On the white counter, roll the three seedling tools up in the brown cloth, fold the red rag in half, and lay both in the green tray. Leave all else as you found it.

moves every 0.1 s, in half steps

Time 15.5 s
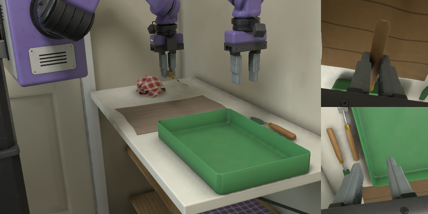C518 R553569496500600500405500468039e492459477 L505577557500600500595500532017e448474596

hold
L499498504
hold
hold
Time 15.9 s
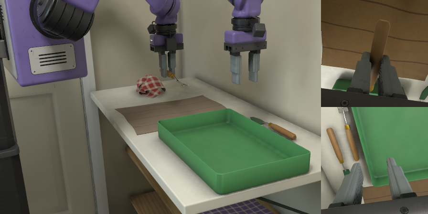C518 R553569497500600500405500468039e492460477 L505577557500600500595500532017e448474597

hold
R541532516501500496497 L516528530
R582564534502500492495 L533556559500498500500
R617594550503498488500 L546580586
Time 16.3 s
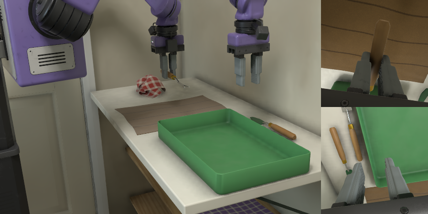C518 R557572499501600500405501467034e497463479 L506580560500600500595500532017e450477598

R628608553506498487500 L553590592
R612612546505498489500 L547594584501498498500
R584612534505500491500 L537596569501498498500
R554610522502500492500 L522594546
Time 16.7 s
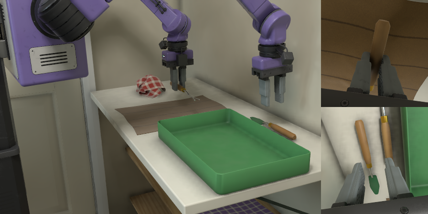C518 R576590507506600502406506467034e511481484 L514595574499600500594501534017e455488603

R534602512 L511588526
R519576507 L505574512
L501556504
L500532500
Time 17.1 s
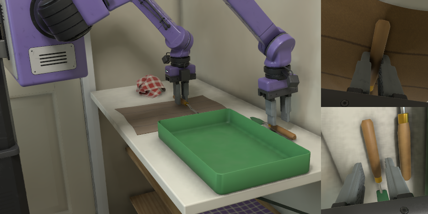C518 R580603509508600503406508467034e516493487 L516607578500600500594500534017e458497603

L498516499501500498510
L498504499500500500505
L498502499500500500500
L500500500e500506506
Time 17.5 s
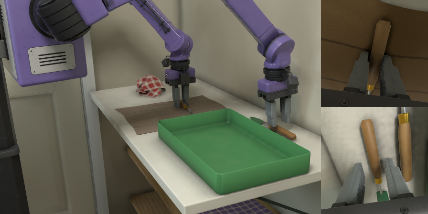C518 R580604509508600503406509467034e516493487 L516609578500600500594500534022e459498602

L500494500
L500470500
L503444503
L522432525500500500503
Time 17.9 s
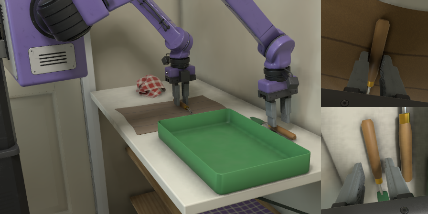C518 R580604509508600503406509467034e516493487 L516606578500600500594500534022e458496604

L541440551500500500505
L564464581
L581486602500500500503
L590502613
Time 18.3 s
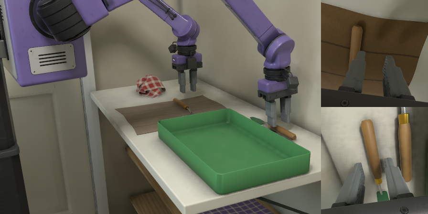C518 R580604509508600503406509467034e516493487 L524598588500600500594500534030e457497607

L588506613
L564506583
L536504548
hold
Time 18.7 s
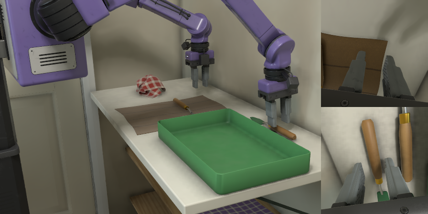C518 R580604509508600503406509467034e516493487 L535599603500600499594501534030e459509607

hold
hold
L500500500
R501506498500500500503
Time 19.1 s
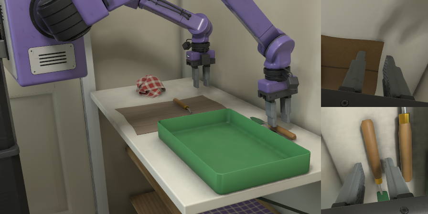C518 R580604509508600503406509467034e516493487 L536599603500600500594500534030e459510607

R502518499
R503528497
R503534497
R503530497
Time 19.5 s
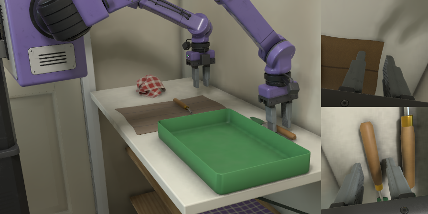C518 R580607508508600503406509467037e517496487 L536599603500600500594500534030e459510607

R502520499
R500510500500500500503
hold
R500502500500500500461
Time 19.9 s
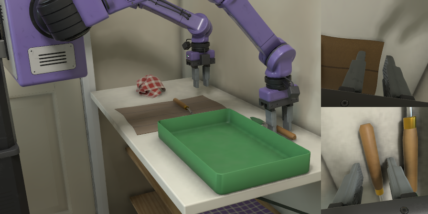C518 R581609508508600503406509467040e518498487 L536599603500600500594500534030e459510607

hold
hold
hold
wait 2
R496458501
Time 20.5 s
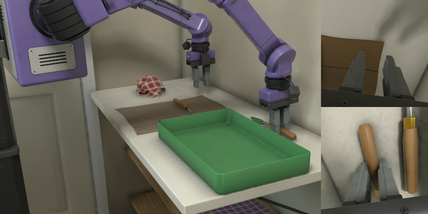C518 R581610508508600503406509467017e518498487 L536599603500600500594500534030e459510607

R489418503
R471390521e460408507
R446394543499500502500
R419426573498500506500
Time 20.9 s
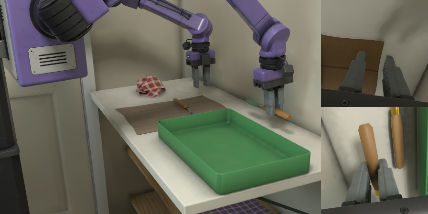C518 R576594512509600503406509467017e513486487 L536599603500600500594500534030e459510607

R399460598
R388488616498500508500
R382502622498500508500
R381506624498498508500
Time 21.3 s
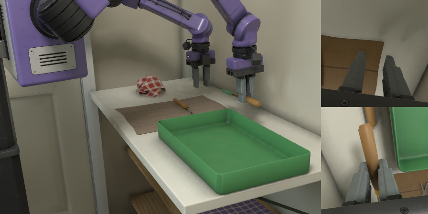C518 R559592529505600502406505467017e504478497 L536599603500600500594500534030e459510607

R380506622498498508500
R380506622
R382510620498500506500
R388522616498500506500e468516553
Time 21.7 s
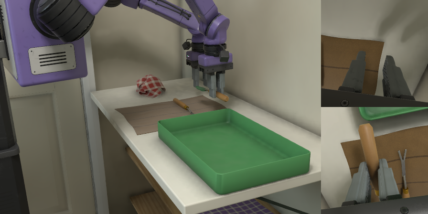C518 R540593549502600501406502466017e495477509 L536599603500600500594500534030e459510607

R399538604498500506500e491532539
R429562573e519548522
R461580541e529558516
R485578515
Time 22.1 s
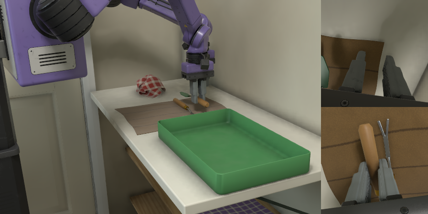C518 R529603560500600500406500466017e495484514 L536599603500600500594500534030e459510607

R497562503
R500536500
R500518500500500500510
R498506499500500500505
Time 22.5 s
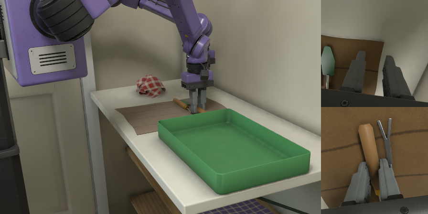C518 R528609560500600500406500466027e498489516 L536599603500600500594500534030e459510607

hold
hold
R500494500
R500468500
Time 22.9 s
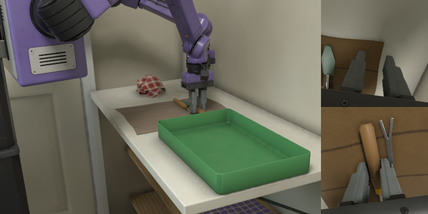C518 R528609560500600500406500466022e498490516 L536599603500600500594500534030e459510607

R501436498500502500500
R507412490500514500500
R515406477500530500503
R528426460500558500500
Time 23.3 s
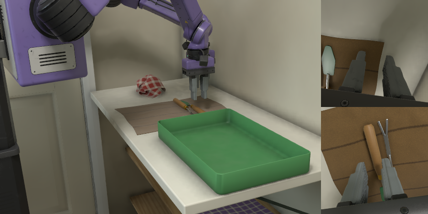C518 R530596559500600500403500475025e495481512 L536599603500600500594500534030e459510607

R539452443500584500500
R548474433500602500500
R552486427499610502504
R554488426499612502500
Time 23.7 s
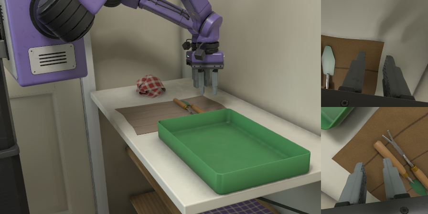C518 R536591550500600500402500521029e494476509 L536599603500600500594500534030e459510607

R553490424500612500500
R553490424500612500500
R553492424500612500503
R555494424498612499500
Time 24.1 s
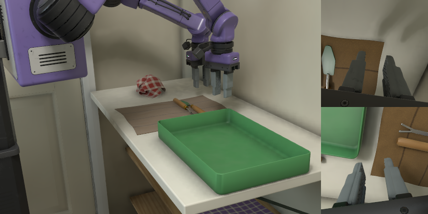C518 R546590536500600500439500579032e494475507 L536599603500600500594500534030e459510607

R555496424498612501500
R553496424496612501500
R553498424496614501500
R553500424493612502500
